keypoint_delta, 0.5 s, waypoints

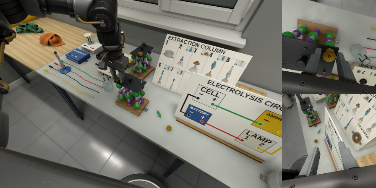R 400 225 209, -56 64 52, 68 0 73, 41. L -106 405 432, 0 100 0, -85 0 52, 33. Base. Head 13 50. Camera 594, 0 77 64, 100 0 0

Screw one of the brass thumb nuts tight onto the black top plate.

R499500500 L500500500528500483472500518 B500500500
